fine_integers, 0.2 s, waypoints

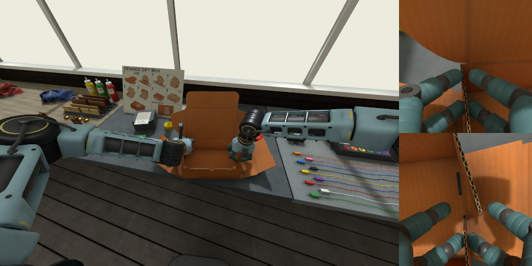R 510 -126 56, 17 -1 -99, -1 -100 1, 37, tips 19 -23 131, 19 31 131, -19 7 128, -19 -7 128. L 546 116 76, 76 0 -65, 0 -100 0, 6, tips 19 11 131, 19 -11 131, -19 -6 127, -19 7 128. Base. Head 6 43. Camera 134 8 534, 73 7 -68, 10 -99 0
50979,-12601,5555,31208,-220,2659,3704,1857,-2262,13096,1857,3061,13108,-1857,732,12815,-1857,-671,12775,54621,11600,7565,28502,80,13197,570,1879,1082,13100,1857,-1107,13093,-1857,-626,12719,-1857,737,12807,0,0,0,1001,7493

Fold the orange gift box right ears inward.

51074,-12610,5456,31221,-231,2786,3715,1857,-2269,13093,1857,3072,13101,-1857,-479,12190,-1857,529,12156,54372,11668,6681,28312,28,13772,645,1878,1077,13102,1857,-1134,13094,-1857,481,12248,-1857,-493,12257,2,3,1,993,7495
